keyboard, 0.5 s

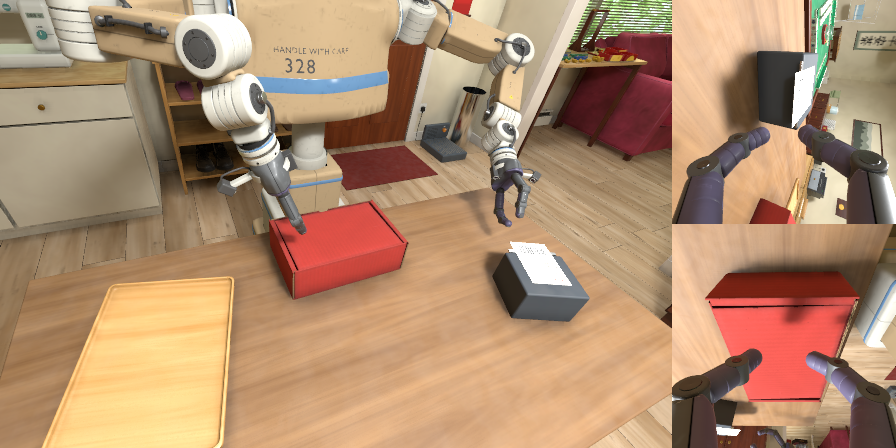R -38 400 494, 35 93 14, -36 0 93, 39, tips 0 -28 146, 0 28 146. L 440 443 603, -6 38 -92, 8 -92 -38, 25, tips 0 21 146, 0 -20 146. Base. Camera 1353, 6 64 77, 100 -9 0

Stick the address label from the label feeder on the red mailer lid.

L> d8 f10 s23 k3 q1 l4
